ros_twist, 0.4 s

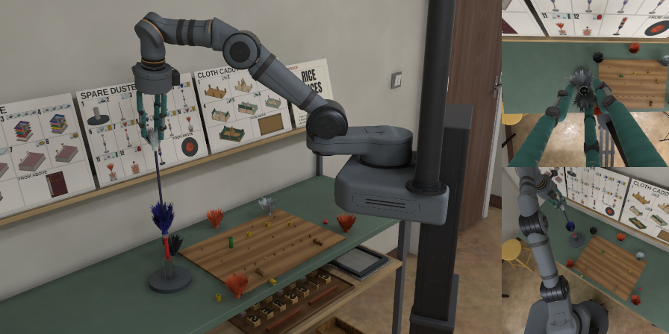R 695 145 507, 21 -14 -97, 29 -94 20, 41. Base. Camera -136 1270 888, 40 -85 -35, -91 -41 -4

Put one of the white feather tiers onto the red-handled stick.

twist: {linear: {x: 0.001, y: 0.000, z: -0.010}, angular: {x: 0.00, y: 0.00, z: 0.00}}
gripper: {position: 0.039}
cmd_vel: {linear: {x: 0.000, y: 0.000}, angular: {z: 0.000}}
